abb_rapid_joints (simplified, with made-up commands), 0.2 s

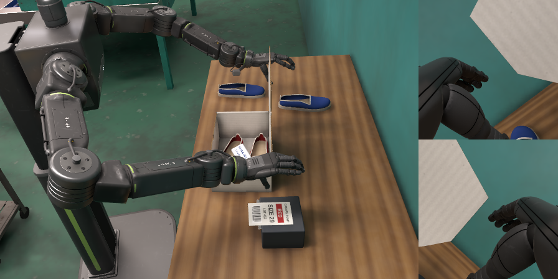R joints 47 83 -70 104 -23 -21 111, 572 -420 204, 60 3 -80, 80 -1 60, 81, tips 13 -10 103, 18 89 104, 3 89 105, -11 90 102, -23 85 87. L joints 69 31 -91 74 -19 -25 104, 720 92 172, 60 -24 -77, -73 23 -64, 81, tips 12 10 103, 18 -89 104, 3 -89 106, -11 -90 102, -23 -88 86. Torso joints 776. Base. Camera 365 -1069 895, 4 77 -64, 98 -14 -10
T_ROB_R: MoveAbsJ [46.5,82.6,-70.0,103.6,-23.0,-20.5,110.5], v10, fine, tool0;
T_ROB_R: g_MoveTo 80.6;
T_ROB_R: Set_thumb [13.0,-10.4,103.2];
T_ROB_R: Set_index [17.6,89.0,104.2];
T_ROB_R: Set_middle [3.3,89.4,105.1];
T_ROB_R: Set_ring [-10.5,89.9,102.2];
T_ROB_R: Set_little [-23.1,84.9,87.3];
T_ROB_L: MoveAbsJ [69.1,31.1,-91.5,73.6,-19.4,-24.7,103.9], v10, fine, tool0;
T_ROB_L: g_MoveTo 80.6;
T_ROB_L: Set_thumb [12.5,10.1,103.3];
T_ROB_L: Set_index [18.0,-88.9,104.3];
T_ROB_L: Set_middle [3.2,-89.1,105.6];
T_ROB_L: Set_ring [-10.6,-90.2,101.9];
T_ROB_L: Set_little [-23.2,-88.1,85.6];
Set_torso [776.2];
Set_base [0.0,0.0,0.0];

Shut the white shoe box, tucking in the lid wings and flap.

T_ROB_R: MoveAbsJ [41.7,77.6,-68.3,95.9,-41.9,-21.2,127.2], v200, fine, tool0;
T_ROB_R: Set_index [17.6,89.3,104.6];
T_ROB_R: Set_middle [3.3,89.5,105.1];
T_ROB_R: Set_ring [-11.0,90.1,101.9];
T_ROB_R: Set_little [-23.7,87.6,85.5];
T_ROB_L: MoveAbsJ [69.1,31.2,-91.5,73.8,-19.4,-24.7,103.9], v10, fine, tool0;
T_ROB_L: g_MoveTo 80.3;
T_ROB_L: Set_thumb [12.5,9.5,103.7];
T_ROB_L: Set_index [17.9,-88.9,104.5];
T_ROB_L: Set_middle [3.2,-89.3,105.5];
T_ROB_L: Set_ring [-10.5,-89.9,101.7];
T_ROB_L: Set_little [-23.1,-88.3,85.7];
Set_base [0.1,0.1,0.0];
